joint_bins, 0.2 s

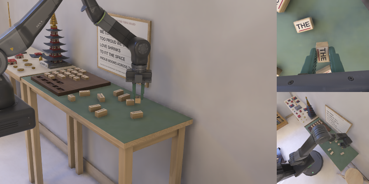R joints 16 56 72 0 53 -65, 605 -221 801, 0 0 -100, 76 -65 0, 23. Torso joints 419. Base. Camera -294 -1294 1324, 60 72 -34, 77 -63 3

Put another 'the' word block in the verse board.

111 115 150 128 119 140 23 128 128 128 128
